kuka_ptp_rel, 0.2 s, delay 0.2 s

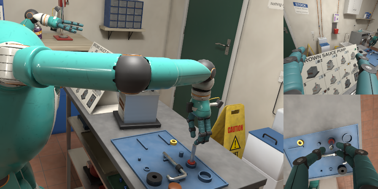R joints 90 68 -82 76 -83 79 -60, 563 -357 121, 10 -1 -100, -6 -100 0, 27, tips 0 -22 146, 12 22 147, -12 22 146. L joints -9 46 73 134 -75 73 -102, 301 429 350, 90 -39 -17, -40 -92 -1, 126, tips 0 75 145, 12 -74 147, -12 -74 147. Torso joints 483. Base. Camera 36 -1004 559, 40 85 -35, 92 -39 10

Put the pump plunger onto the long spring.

R: PTP_REL {A1 -1.23, A2 -0.25, A3 -0.23, A4 0.28, A5 -0.59, A6 -1.37, A7 0.29}
R: GRIP(11.6)
R: SET_thumb({thumb_x 0.0, thumb_y 2.7, thumb_z 0.0})
R: SET_index({index_x 0.0, index_y -3.0, index_z 0.0})
R: SET_middle({middle_x 0.0, middle_y -2.8, middle_z -0.4})
